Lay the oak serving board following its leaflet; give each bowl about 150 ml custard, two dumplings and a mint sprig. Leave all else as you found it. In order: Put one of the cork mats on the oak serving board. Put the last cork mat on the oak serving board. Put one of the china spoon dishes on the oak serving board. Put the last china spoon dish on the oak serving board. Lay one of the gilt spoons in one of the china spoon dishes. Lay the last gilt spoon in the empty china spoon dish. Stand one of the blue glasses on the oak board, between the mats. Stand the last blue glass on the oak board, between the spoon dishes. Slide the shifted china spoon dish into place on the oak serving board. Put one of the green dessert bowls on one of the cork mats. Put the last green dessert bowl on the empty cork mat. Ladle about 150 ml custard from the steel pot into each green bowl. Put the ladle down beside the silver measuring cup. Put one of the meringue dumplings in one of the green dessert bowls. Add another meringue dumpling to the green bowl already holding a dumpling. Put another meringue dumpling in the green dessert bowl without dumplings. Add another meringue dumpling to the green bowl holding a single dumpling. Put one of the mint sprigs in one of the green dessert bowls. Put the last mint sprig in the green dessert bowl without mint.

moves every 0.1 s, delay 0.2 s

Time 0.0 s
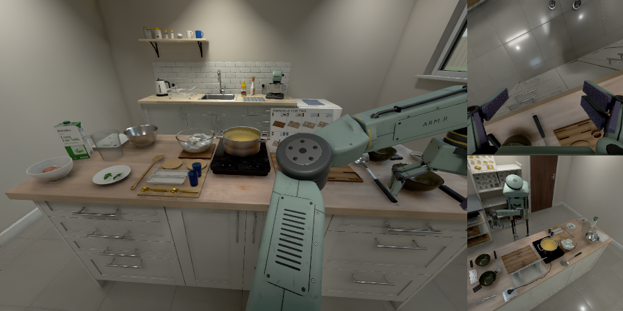C529 R617579331500600500412500547120e532549323 E528529

hold
E490504
E465514
E433527
E408537
E403539
E422531
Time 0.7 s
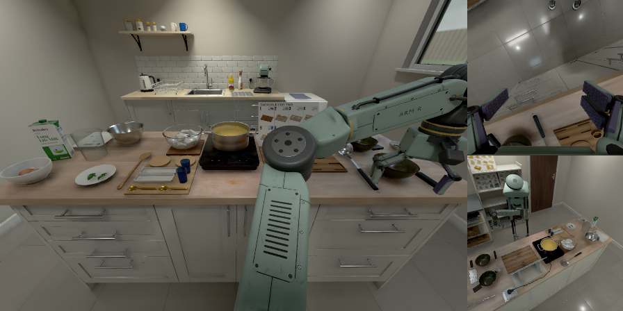C533 R600577348500600500405500532120e518547327 E519533

hold
hold
hold
hold
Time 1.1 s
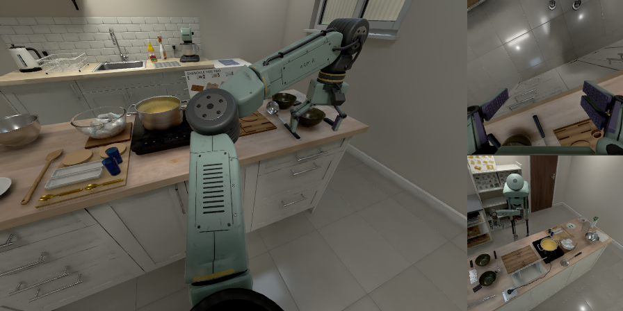C540 R559575374500600500400500502120e487545329 E501540

hold
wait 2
B502500502
B509498507
B520496515
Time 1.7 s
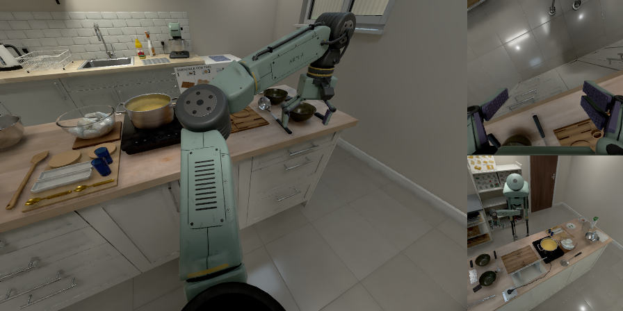C540 R557575375500600500400500500120e486545329 E500540

B533493525
B544491534
B552490540
B559490545
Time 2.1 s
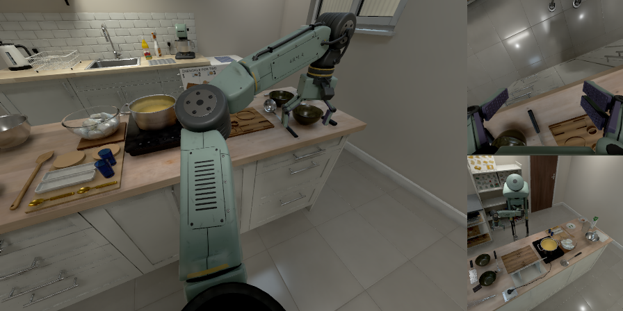C540 R557575375500600500400500500120e484545331 E500540

B563489549
B567488552
B567488552
B568488552
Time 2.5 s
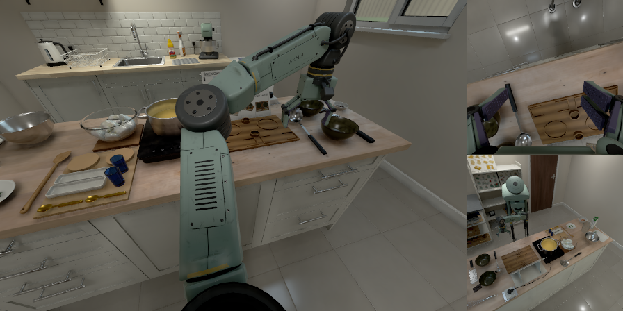C540 R557575375500600500400500500120e484545331 E500540

B563489548
B559490546
B550491539
B542492533
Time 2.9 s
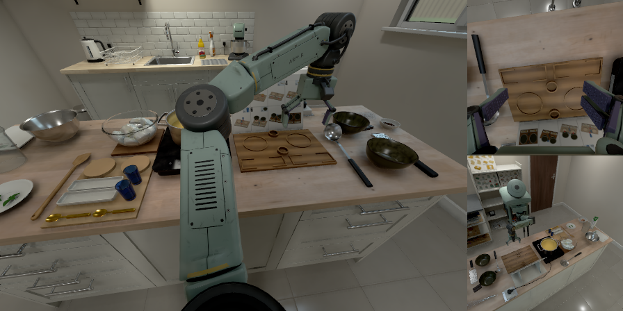C540 R557575375500600500400500500120e484545331 E500540

B531494525
B519496515
B509498507
hold
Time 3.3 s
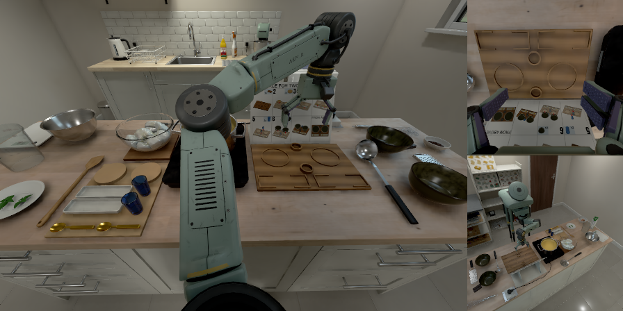C540 R557575375500600500400500500120e485545329 E500540

hold
hold
hold
hold
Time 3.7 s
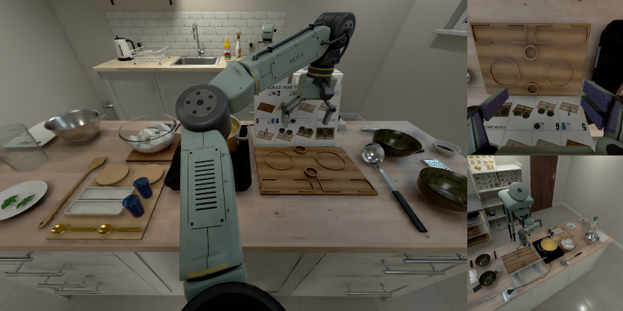C540 R557575375500600500400500500120e486545329 E500540

hold
hold
hold
Re499490495
Re499484491
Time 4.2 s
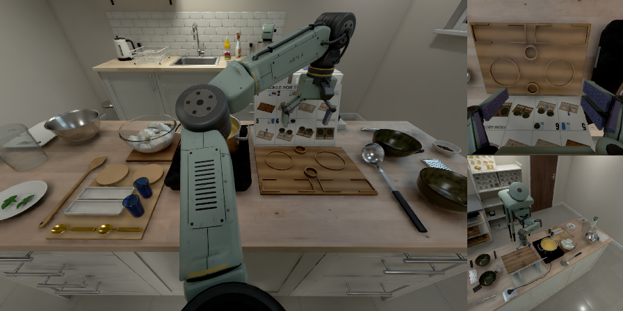C540 R557575375500600500400500500119e486545329 E500540

R501498500501500499492e498482489
R503495501503501495500e493486490
R507489503506501490500e486491492
R512482505509501485500e480496493
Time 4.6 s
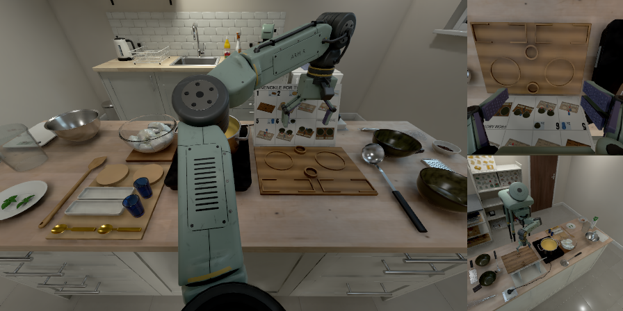C540 R557574375502600502400502501116e484539325 E500540

R517476507512501482500e477498493
R520470508514502480500e477500493
R522464508515502479500e478501493
R523459509515502478500e481501494
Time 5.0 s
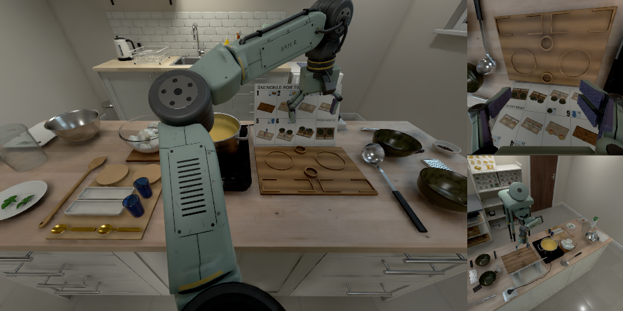C540 R564565378526595517403525505112e476537322 E500540

R524455508516502479500e483501495
R523452507516502479500e486501496
R523448506516502479500e488502496
R521443505517502479500e491502497
